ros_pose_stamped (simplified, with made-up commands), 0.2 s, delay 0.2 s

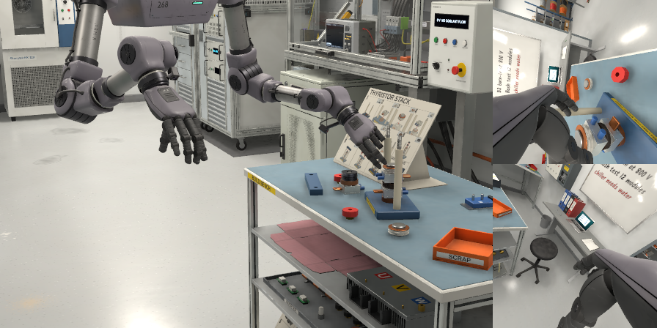R 502 -367 313, 0 0 -100, 100 0 0, 96, tips 15 -12 123, 26 105 124, 5 106 125, -16 106 122, -40 102 103. L 470 383 151, 45 46 -76, -71 70 0, 71, tips 15 -4 124, 24 -90 126, 5 -90 125, -11 -40 66, -27 -38 59. Base. Camera 1616 -1283 657, -69 68 -25, 71 71 -1
right_pose: {position: {x: 0.5022, y: -0.3675, z: 0.3133}, orientation: {x: 0.707, y: 0.707, z: 0.000, w: 0.000}}
right_gripper: {position: 0.0960}
right_thumb: {thumb_x: 0.0150, thumb_y: -0.0120, thumb_z: 0.1231}
right_index: {index_x: 0.0259, index_y: 0.1054, index_z: 0.1244}
right_middle: {middle_x: 0.0050, middle_y: 0.1063, middle_z: 0.1253}
right_ring: {ring_x: -0.0161, ring_y: 0.1062, ring_z: 0.1217}
right_little: {little_x: -0.0397, little_y: 0.1020, little_z: 0.1032}
left_pose: {position: {x: 0.4700, y: 0.3832, z: 0.1508}, orientation: {x: -0.364, y: 0.866, z: 0.132, w: 0.317}}
left_gripper: {position: 0.0714}
left_thumb: {thumb_x: 0.0150, thumb_y: -0.0037, thumb_z: 0.1245}
left_index: {index_x: 0.0244, index_y: -0.0900, index_z: 0.1256}
left_middle: {middle_x: 0.0050, middle_y: -0.0903, middle_z: 0.1253}
left_ring: {ring_x: -0.0113, ring_y: -0.0402, ring_z: 0.0657}
left_little: {little_x: -0.0271, little_y: -0.0377, little_z: 0.0594}
base: {forward: 0.0000, left: 0.0000, turn_left: 0.000}

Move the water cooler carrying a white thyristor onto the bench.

right_pose: {position: {x: 0.5024, y: -0.3674, z: 0.3134}, orientation: {x: 0.707, y: 0.707, z: 0.000, w: 0.000}}
left_pose: {position: {x: 0.4911, y: 0.4039, z: 0.1176}, orientation: {x: -0.368, y: 0.864, z: 0.133, w: 0.316}}
left_gripper: {position: 0.0716}
left_thumb: {thumb_x: 0.0151, thumb_y: -0.0028, thumb_z: 0.1244}
left_index: {index_x: 0.0240, index_y: -0.0901, index_z: 0.1256}
left_middle: {middle_x: 0.0050, middle_y: -0.0901, middle_z: 0.1253}
left_ring: {ring_x: -0.0116, ring_y: -0.0405, ring_z: 0.0651}
left_little: {little_x: -0.0274, little_y: -0.0380, little_z: 0.0589}
base: {forward: 0.0002, left: 0.0001, turn_left: 0.000}
